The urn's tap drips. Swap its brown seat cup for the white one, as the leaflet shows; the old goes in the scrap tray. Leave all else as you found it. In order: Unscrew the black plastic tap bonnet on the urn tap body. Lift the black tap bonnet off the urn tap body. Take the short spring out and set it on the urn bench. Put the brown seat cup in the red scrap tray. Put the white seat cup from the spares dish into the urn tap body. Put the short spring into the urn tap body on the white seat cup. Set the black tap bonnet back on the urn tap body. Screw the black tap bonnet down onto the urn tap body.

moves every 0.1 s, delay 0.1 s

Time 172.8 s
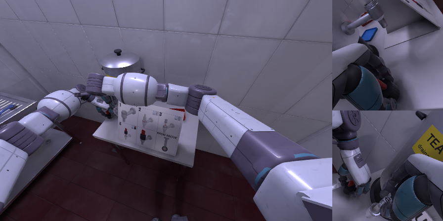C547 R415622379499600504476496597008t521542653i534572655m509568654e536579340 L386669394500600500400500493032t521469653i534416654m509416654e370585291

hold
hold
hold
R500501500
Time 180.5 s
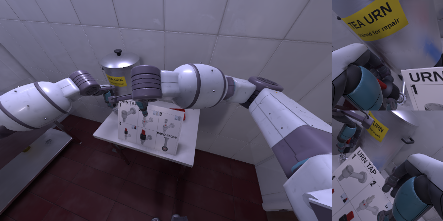C547 R475595342499600506477494597041t521527653i533589655m509588654e591569339 L414619378500600500524500403032t521469653i534416654m509416654e345571263

L500503501
L500505500
L500506500
L500505500
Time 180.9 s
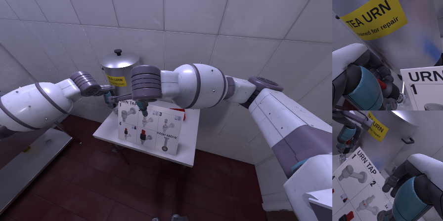C547 R475595342499600506477494597041t521527653i533589655m509588654e591569338 L414621379500600500524500403032t521469653i534416654m509416654e345571263

L501505501
L501506501
L500506500
L500506500
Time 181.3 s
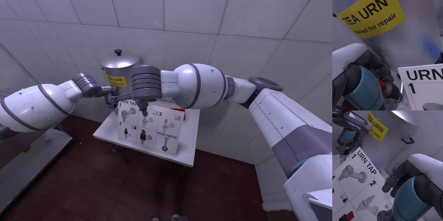C547 R475595342499600506477494597041t521527653i533589655m509588654e591569338 L414623379500600500524500403032t521469653i534416654m509416654e345572263

L500505500
L500505500
L500505500
L500505500
